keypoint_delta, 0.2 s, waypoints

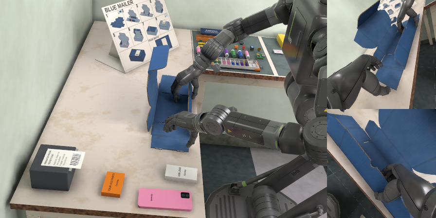R 169 855 1397, 8 100 1, -96 8 -27, 53, tips 14 17 124, 21 94 124, 4 76 124, -12 79 121, -27 81 109. L 133 822 1092, -17 97 19, 63 26 -73, 68, tips 15 -6 124, 21 -88 125, 4 -89 125, -13 -89 122, -28 -91 109. Base. Camera 1694, 5 55 83, 100 -9 0

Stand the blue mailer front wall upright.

R499516500501495503524500509t501504500i500489501m500502500r500499500l500500500 L499501500504500497498498503t505497500i500496499m500499500r500499500l500499500 B500500500
